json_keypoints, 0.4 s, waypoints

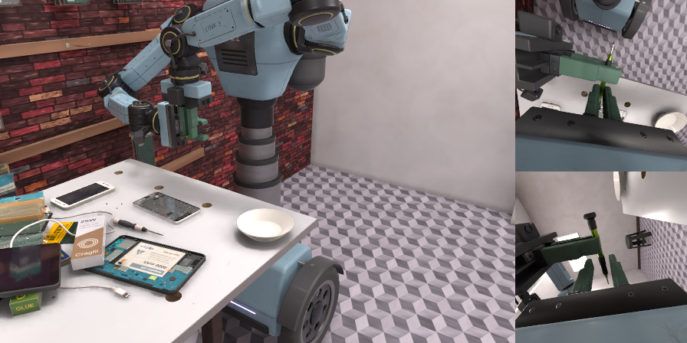R 325 69 118, -5 100 1, -1 1 -100, 29. L 363 68 122, -4 -1 -100, -5 100 0, 8. Camera 1042 751 427, -75 -54 -39, -58 81 0
{"right": {"points": [330.6, -50.5, 117.5, 324.8, 69.1, 142.8, 324.4, 69.5, 94.0]}, "left": {"points": [367.8, 68.3, 242.3, 362.5, 81.5, 122.3, 363.9, 53.5, 122.5]}}

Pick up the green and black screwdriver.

{"right": {"points": [330.2, -50.4, 117.3, 324.5, 69.2, 142.7, 324.1, 69.6, 93.8]}, "left": {"points": [368.4, 64.0, 242.3, 363.5, 73.1, 122.3, 364.5, 52.7, 122.5]}}
